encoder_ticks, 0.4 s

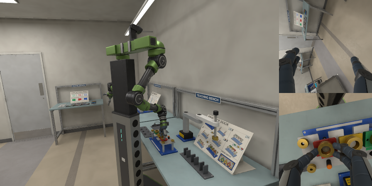R joints 1 -52 121 -29 -93 -52, 71 -266 937, 0 6 -100, 58 82 5, 32, tips 0 -25 145, 12 25 146, -12 24 146. L joints 88 -12 135 0 -108 0, 92 632 1172, 3 81 -58, -2 -58 -82, 126, tips 0 75 145, 12 -74 147, -12 -74 147. Torso joints 840. Base. Camera -887 -970 1522, 69 70 -16, 70 -71 -6
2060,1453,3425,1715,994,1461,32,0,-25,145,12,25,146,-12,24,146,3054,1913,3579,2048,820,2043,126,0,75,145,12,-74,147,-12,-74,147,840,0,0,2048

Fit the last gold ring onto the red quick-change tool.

2047,1457,3415,1720,994,1476,17,0,7,129,12,-1,136,-12,-1,136,3053,1913,3581,2048,818,2043,126,0,75,145,12,-74,147,-12,-74,147,839,0,0,2048
